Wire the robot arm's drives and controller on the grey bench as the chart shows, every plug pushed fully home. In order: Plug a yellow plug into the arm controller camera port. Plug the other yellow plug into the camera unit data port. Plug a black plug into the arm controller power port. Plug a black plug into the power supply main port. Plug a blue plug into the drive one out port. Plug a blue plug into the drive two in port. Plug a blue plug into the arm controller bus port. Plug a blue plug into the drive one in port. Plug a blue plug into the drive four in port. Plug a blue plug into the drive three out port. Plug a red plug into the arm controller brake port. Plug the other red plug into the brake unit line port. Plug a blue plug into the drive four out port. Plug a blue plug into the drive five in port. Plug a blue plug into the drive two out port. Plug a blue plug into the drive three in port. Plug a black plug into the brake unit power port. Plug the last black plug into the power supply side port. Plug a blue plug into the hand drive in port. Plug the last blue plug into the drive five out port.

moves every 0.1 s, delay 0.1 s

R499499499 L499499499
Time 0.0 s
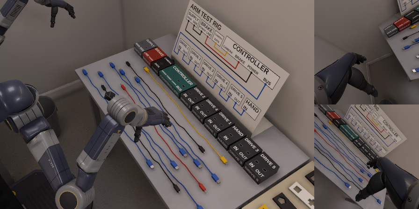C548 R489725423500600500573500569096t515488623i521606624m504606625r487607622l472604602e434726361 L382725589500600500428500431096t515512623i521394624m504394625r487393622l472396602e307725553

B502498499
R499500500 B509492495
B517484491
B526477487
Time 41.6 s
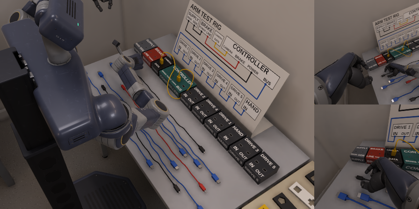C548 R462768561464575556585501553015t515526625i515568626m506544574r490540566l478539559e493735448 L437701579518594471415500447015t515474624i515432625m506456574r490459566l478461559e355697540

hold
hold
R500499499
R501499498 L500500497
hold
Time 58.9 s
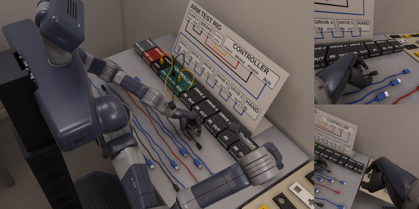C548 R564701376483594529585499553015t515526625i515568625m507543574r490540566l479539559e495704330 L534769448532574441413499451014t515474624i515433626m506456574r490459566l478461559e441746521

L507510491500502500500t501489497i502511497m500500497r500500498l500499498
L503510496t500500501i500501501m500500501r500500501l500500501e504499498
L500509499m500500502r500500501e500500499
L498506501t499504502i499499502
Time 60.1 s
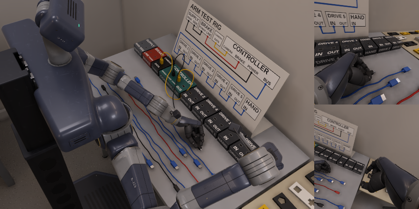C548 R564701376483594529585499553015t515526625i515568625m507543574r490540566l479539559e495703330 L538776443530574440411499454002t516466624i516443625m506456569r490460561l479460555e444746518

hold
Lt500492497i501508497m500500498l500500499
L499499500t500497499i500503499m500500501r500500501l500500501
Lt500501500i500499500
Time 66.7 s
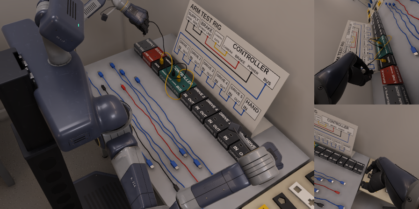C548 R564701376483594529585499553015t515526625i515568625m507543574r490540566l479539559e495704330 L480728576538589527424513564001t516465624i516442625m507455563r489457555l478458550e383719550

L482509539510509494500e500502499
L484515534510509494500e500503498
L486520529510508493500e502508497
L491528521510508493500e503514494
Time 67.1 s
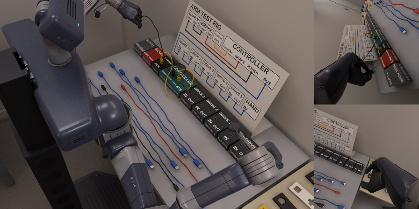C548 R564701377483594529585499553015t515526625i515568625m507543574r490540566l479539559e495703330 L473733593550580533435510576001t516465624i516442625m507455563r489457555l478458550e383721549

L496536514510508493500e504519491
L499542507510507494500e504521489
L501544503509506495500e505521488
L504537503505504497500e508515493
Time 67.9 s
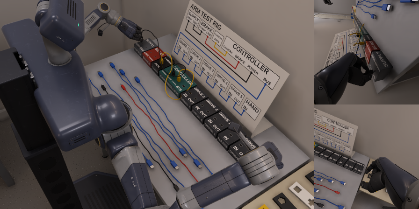C548 R564701377483594529585499553015t515526625i515568625m507543574r490540566l479539559e495703330 L474759600564567537447503585001t516465624i516442625m507455563r489457555l478458550e387733544

hold
hold
hold
L501500499501500498500
L502501498501500497500
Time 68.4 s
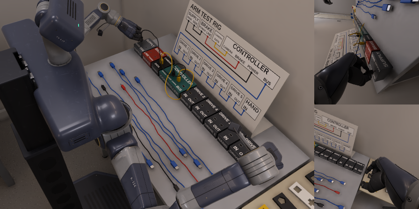C548 R564701377483594529585499553015t515526625i515568625m507543574r490540566l479539559e495704330 L474759600564567537447503585001t516465624i516442625m507455563r489457555l478458550e387733544

L501501498
L500501499
hold
L499502500
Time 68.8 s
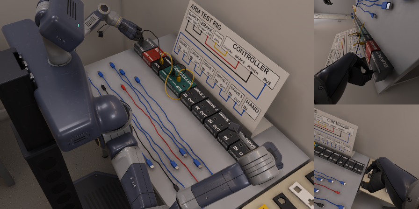C548 R564701376483594529585499553015t515526625i515568625m507543574r490540566l479539559e495704330 L475759600566565538447504585001t516465624i516442625m507455563r489457555l478458550e387734543

L499504500
L499505500
L499504500t502488496i502512496
Lt503486495i502514495
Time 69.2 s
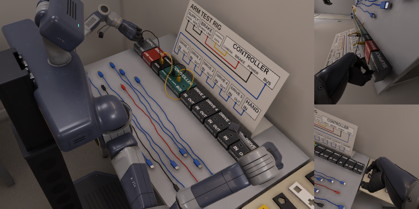C548 R564701376483594529585499553015t515526625i515568625m507543574r490540566l479539559e495704330 L475761600566565538447504585001t515465624i516442625m507455563r489457555l478458550e388735543

L499503501t503483494i502517493
Lt503481493i503520492
Lt504479491i504522490
Lt505472487i506528486
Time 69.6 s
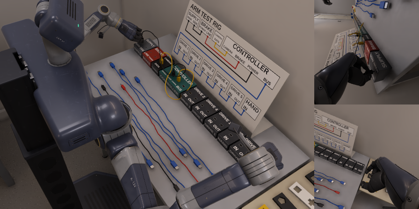C548 R564701376483594529585499553015t515526625i515568625m507543574r490540566l479539559e495704330 L475761600566565538447504585001t515464624i516442625m507455563r489457555l478458550e388735543

L499503500499499500500t505467483i506533481
L498504501499499499500t505467483i506534480
L498505502497500497500
L498507502496500496500t507467483
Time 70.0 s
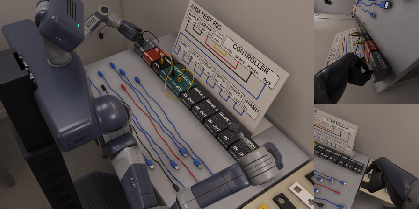C548 R564701376483594529585499553015t515526625i515568625m507543574r490540566l479539559e495704330 L475761600566564538447505585000t515463623i516442625m507455563r489457555l478458550e388735542

L498509503496499495500
L498512503495499496500
L498514503495500496500
L498515503495500497500
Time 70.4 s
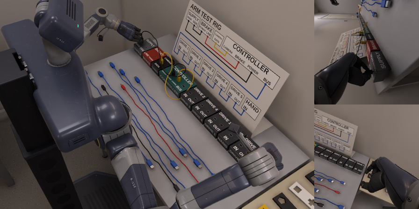C548 R563701376483594530585499553015t515526625i515568625m507543574r490540566l479539559e495704330 L475762600571561534447514584000t514462623i516442625m507455563r489457555l478458550e389736542

L498515503t506467483
L499513503
L500506504500499500500
hold
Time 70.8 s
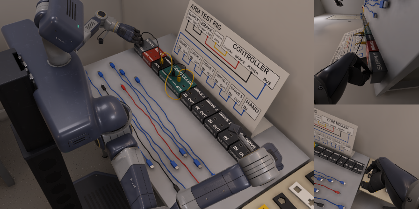C548 R564701376483594530585499553015t515526625i515568625m507543574r490540566l479539559e495704330 L474765600573560531449520583000t511461622i516440625m507455563r489457555l478458550e391737542

hold
L500501500506500505500t507476489i506528487
L501499497512500508500t502492497i501510497
L501499498509499506500t500501500i500499500e491500497
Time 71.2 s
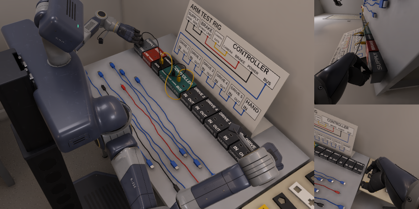C548 R564701376483594530585499553015t515526625i515568625m507543574r490540566l479539559e495704330 L474765600572561533448515584000t511461622i516440625m507455563r489457555l478458550e390738541

L500499499t500501500i500498500
Lt500502500i500497500
Lt500503500i500496500
Lt501509501i499493500m500501505r500502504l500502504
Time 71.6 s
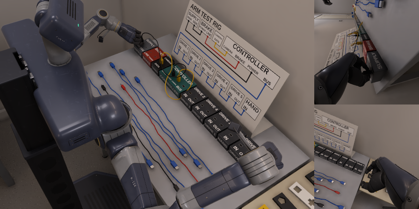C548 R564701377483594529585499553015t515526625i515568625m507543574r490540566l479539559e495703330 L474765600568562539447506584003t511464623i516438625m507455563r489457555l478458550e387738540

Lt503509501i500496500m500501504r500501504l501503504
Li500498500m500501508r500502506l500501504
L498500499t502503501r500500504l500500502
Lm499499504r500500503l500500502
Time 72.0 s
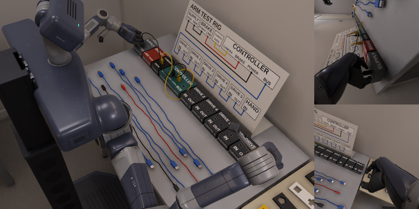C548 R564701376483594529585499553015t515526625i515568625m507543574r490540566l479539559e495704330 L475764600568562539447506584014t513473624i515432625m507457568r490458560l478460554e388738540

Lm499500502r500500502
Lt501500500m500500502r500500502l501500502
Lm500500502r500500502
L496495498l501500502
L491488494r500501501
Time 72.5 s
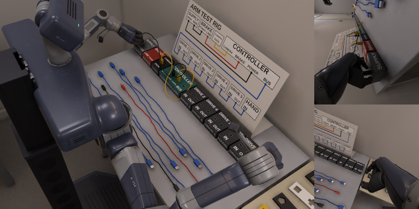C548 R564701377483594529585499553015t515526625i515568625m507543574r490540566l479539559e495704330 L474765599568562539447506584015t515474624i515432625m506457573r490458564l478460557e387738540

L486479492499500500500m500500501
L485471491497499501500r500501501l500501501
L486463491495496501500e485492500
L487458490492494502500e485489502
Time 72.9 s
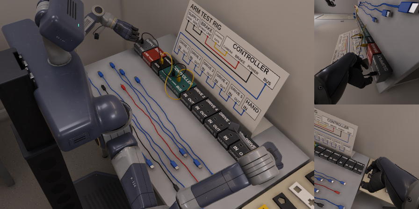C548 R563701376483594529585499553015t515526625i515568625m507543574r490540566l479539559e495704330 L469756596568563538446507584015t515474624i515432625m506457574r490459566l479461559e383738538

L491459485490494503500e488489503
L498463478489494503500e490492501
L503468473489493502500e492495499
L507472469489493502500e493497499
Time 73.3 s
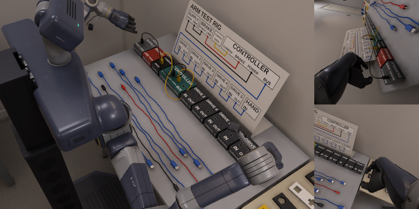C548 R563701377483594529585499553015t515526625i515568625m507543574r490540566l479539559e495703330 L466739589561571535438516576015t515474624i515432625m506457574r490460566l478461559e377733539

L511477465489493502500e495498499
L515483460489493503500e498501498
L518489457489493503500e500503498
L520493455489493502500e502503499
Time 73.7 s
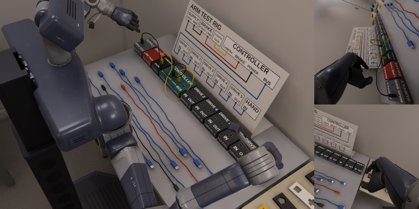C548 R564701376483594529585499553015t515526625i515568625m507543574r490540566l479539559e495703330 L471729574554579529429525565015t515474624i515432625m506457574r490460566l478461559e375732538

L521495453489493502500e504503500
L521497453489493502500e505502501
L521499453489493502500
L521501454489493502500
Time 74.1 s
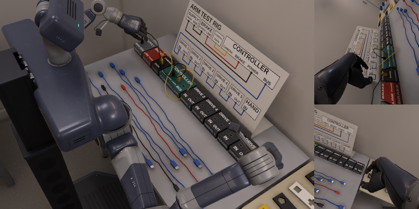C548 R564701376483594529585499553015t515526625i515568625m507543574r490540566l479539559e495703330 L480727553548585522421531552015t515474624i515432625m506457574r490460566l478461559e376733539

L522502454489493503500
L521502453489493503500e520498510
L521501453489493502500e523498511
L521502454489493502500
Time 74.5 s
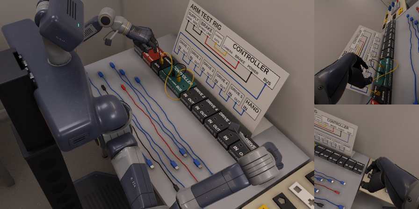C548 R564701376483594529585499553015t515526625i515568625m507543574r490540566l479539559e495703330 L490728532542590512414535538015t515474624i515432625m506457574r490460566l478461559e383733542

L521502454489493502500
L521502453489493502500
L520503453489493503500
L520504454489493503500
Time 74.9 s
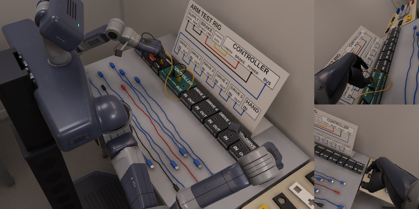C548 R564701376483594529585499553015t515526625i515568625m507543574r490540566l479539559e495703330 L500729510538593501410537523015t515474624i515432625m506457574r490460566l478461559e399734546

L521505454489493502500e548504494
L521505455490493502500
L520506455490493502500
L520507454489492502500
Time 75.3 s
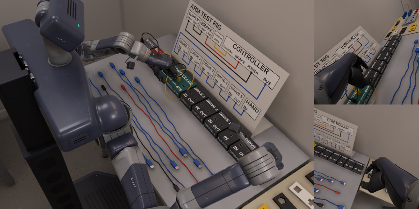C548 R564701376483594529585499553015t515526625i515568625m507543574r490540566l479539559e495704330 L509731489534594490406535507015t515474624i515432625m506457574r490460566l478461559e421736543

L520507454489492503500e543504476
L520507455489493503500e539501475
L520508455489493502500e535502472
L520508455489493502500e532502470
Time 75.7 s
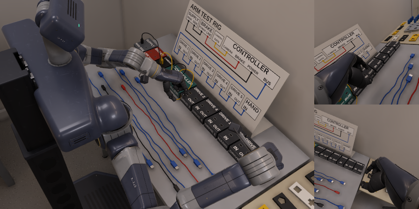C548 R564701376483594529585499553015t515526625i515568625m507543574r490540566l479539559e495703330 L519735468531593478405530491015t515474624i515432625m506457574r490460566l478461559e440738532

L520508455490493502500e530501468
L520508455490493502500e527499467
L520508455489493502500e524499467
L519508456489493502500e521498466
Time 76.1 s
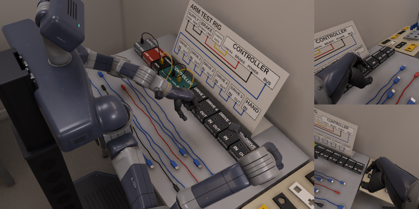C548 R564701376483594529585499553015t515526625i515568625m507543574r490540566l479539559e495703330 L529739447530590467406523476015t515474624i515432625m506457574r490460566l478461559e454738518

L518510458489493502500e517498467
L518513460489493502500e513499468
L516517464489493502500e509501471
L514520469489493502500
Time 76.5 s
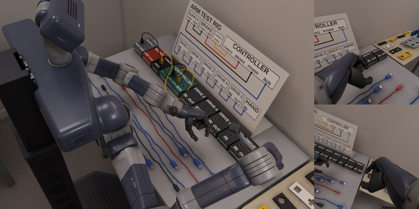C548 R564701376483594529585499553015t515526625i515568625m507543574r490540566l479539559e495703330 L537744427530585456408514463015t515474624i515432625m506457574r490460566l478461559e462737503

L512526476489493502500
L509534485489493502500
L506540490491494502500
L505541492493495501500e492509492
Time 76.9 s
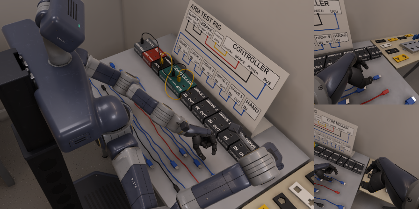C548 R564701376483594529585499553015t515526625i515568625m507543574r490540566l479539559e495703330 L543755415532578446412503452015t515474624i515432625m506457574r490460566l478461559e462740493

L503531494
L501514498499499500500
L499503500
hold
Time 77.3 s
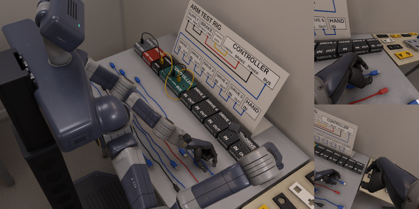C548 R564701376483594529585499553015t515526625i515568625m507543574r490540566l479539559e495703330 L545769412534575443415499448015t515474624i515432625m506457574r490460566l478461559e459743491

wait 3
L499499501
hold
hold
L498499501
hold
L500500499t500499500i500501500
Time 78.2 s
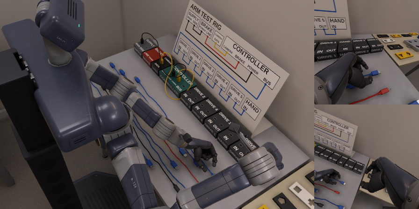C548 R564701376483594529585499553015t515526625i515568625m507543574r490540566l479539559e495703330 L545768413534575443415499448015t515474624i515432625m506457574r490460566l478461559e459743491

L506503492500501500500
L511507486499501500500
L510509487499501499500
L507509491t500496500i500504500
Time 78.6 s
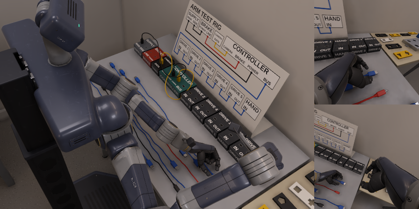C548 R564701376483594529585499553015t515526625i515568625m507543574r490540566l479539559e495703330 L549771408533574442414498449014t515473624i516432625m506457574r490460566l478461559e461741488

L503510496500501500500t500495500i500505500
R498499501 L500509499t500495500i500505500
L498505501t500496500i500505500
Lt500496500i500505500
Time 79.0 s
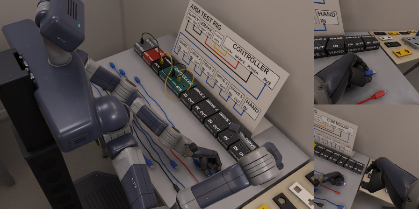C548 R564701376483594529585499553015t515526625i515568625m507543574r490540566l479539559e495703330 L550775406533574442414498450006t515468624i516438626m506457574r490460566l478461559e462741485

Lt500496500
Lt500494498i501507498m500500499
Lt501483494i503517493m500500497r500500497l501499498
Lt503473488i505527487
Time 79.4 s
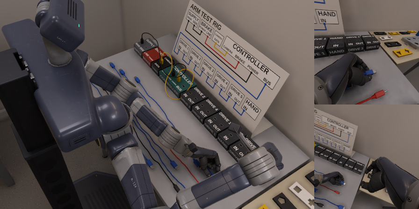C548 R564701376483594529585499553015t515526625i515568625m507543574r490540566l479539559e495703330 L550775407533574442414498450004t515467625i516440626m506457574r490460566l478461559e461741485

Lt503471487i505527486m500500497r500500497l501499497
Li505528487m500500497r500500497
Lm500500497l501500498
Lt504472488m500500497r500500497l500500498
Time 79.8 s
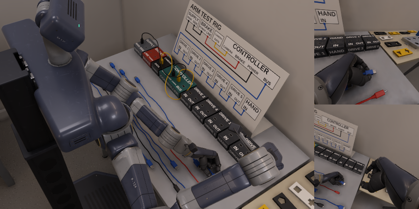C548 R564701376483594529585499553015t515526625i515568625m507543574r490540566l479539559e495703330 L550775407533574442414498450002t515465624i516441625m506456570r490460562l479460556e461741485

L499497501t504473488i505529486m500500497l500500498
L499486501m500500497r500499497l500500498
L500475502
L500470505504502501500m500500497r500499498l500499498e512487504
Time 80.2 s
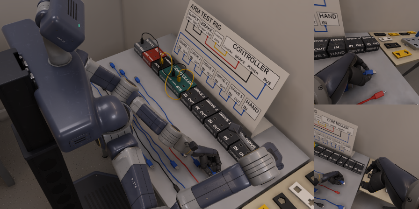C548 R564701376483594529585499553015t515526625i515568625m507543574r490540566l479539559e495703330 L550771407533574442414499450002t515465624i516440625m506456566r490459559l479460553e462741485

L501468507508505503500
L501470508512508505500
L502472508514510506500t505473488m500499499r500499499l500499499
L502473507514511506500
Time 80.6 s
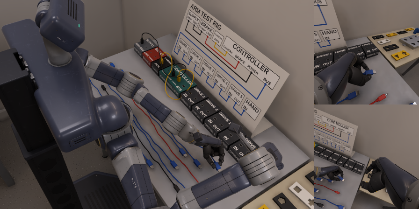C548 R564701376483594529585499553015t515526625i515568625m507543574r490540566l479539559e495704330 L551759410524583450410500457002t515465624i516440625m507456564r490459557l478459552e467734487

L501474507514511506500
L501474507513512505500r500499499
L502475508512512505500
L502478510512513504500
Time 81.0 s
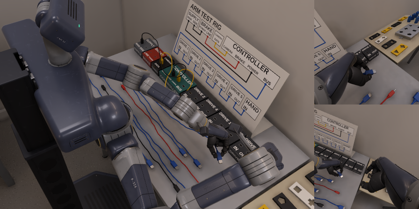C548 R564701376483594529585499553015t515526625i515568625m507543574r490540566l479539559e495704330 L552748414509594466403499474002t515465624i516441625m507455563r490457556l478458551e474722486

L501481511513513503500
L501484514512513503500
L502486516511514502500e506481504
L503489519511515501500
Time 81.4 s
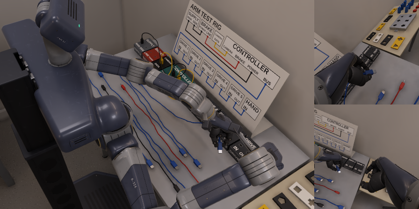C548 R564701376483594529585499553015t515526625i515568625m507543574r490540566l479539559e495704330 L552740420498599483400497494002t515465624i516441625m507455563r490457556l478458551e478713485

L502493521511515500500
L501495522510515499500
L502496523510515498500
L502497524510515497500
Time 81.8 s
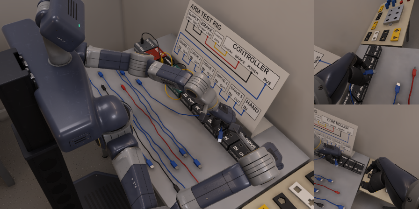C548 R564701376483594529585499553015t515526625i515568625m507543574r490540566l479539559e495703330 L554738430497600500401497517002t515465624i516441625m507455563r490457556l478458551e479709490

L501498524510515496500
L501498524509515495500
L501497524508514493500
L501497525509514492500
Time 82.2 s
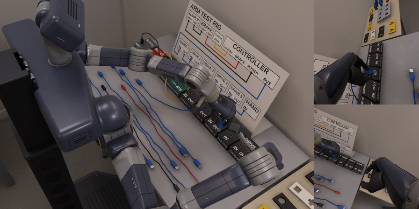C548 R564701376483594529585499553015t515526625i515568625m507543574r490540566l479539559e495703330 L556737441506599515408500539002t515465624i516441625m507455563r490457556l478458551e478709498

L500498524509514492500e493502524
L500500522508513491500
L500503520508513490500
L500506518509512490500
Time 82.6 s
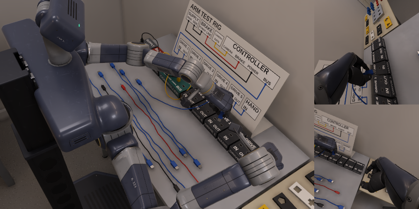C548 R564701376483594530585499553015t515526625i515568625m507543574r490540566l479539559e495704330 L557737452523594525418505557002t515465624i516441625m507455563r490457556l478458551e475711509

L499508515509511489500
L499512512508511488500
L499515509508511488500
L499519506509510488500
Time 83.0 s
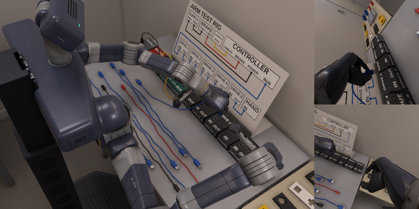C548 R564701376483594529585499553015t515526625i515568625m507543574r490540566l479539559e495703330 L558741458544584531431510572002t515465624i516441625m507455563r490457556l478458551e469717517

L500523503510509488500
L500526502509509488500
L500527502507508490500e488516505
L502525504504504494500e492511501
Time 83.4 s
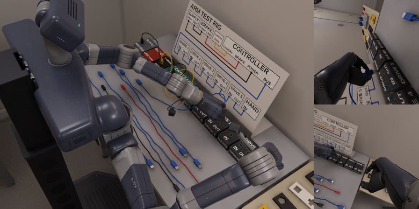C548 R564701376483594529585499553015t515526625i515568625m507543574r490540566l479539559e495703330 L560751459563570534444510582002t515465624i516440625m507455563r490457556l478458551e463725521

L505520505
L503512503
L500503501
hold
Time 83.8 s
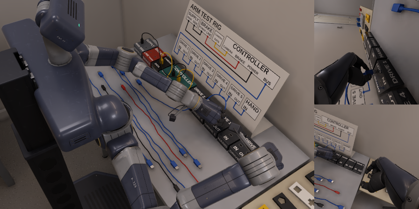C548 R564701376483594529585499553015t515526625i515568625m507543574r490540566l479539559e495703330 L562759461566567534446510584002t515465624i516440625m507455563r490457556l478458551e460728521

hold
L499500501
hold
L499501500
L499503500
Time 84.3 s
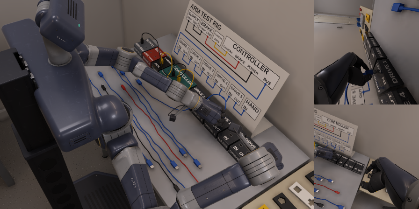C548 R564701376483594529585499553015t515526625i515568625m507543574r490540566l479539559e495704330 L562759461566567534446510584002t515465624i516440625m507455563r490457556l478458551e460729521

L498504500
L498504501
L499503502
L499502502501500500500
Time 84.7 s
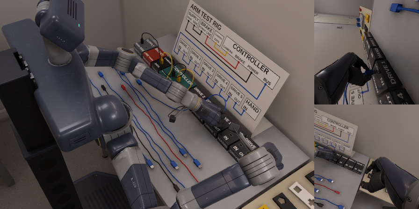C548 R564701376483594529585499553015t515526625i515568625m507543574r490540566l479539559e495703330 L562760461566567534446510584002t515465624i516440625m507455563r490457556l478458551e460729521

L499502501
hold
hold
L499502502499500500500t506469485i507533483
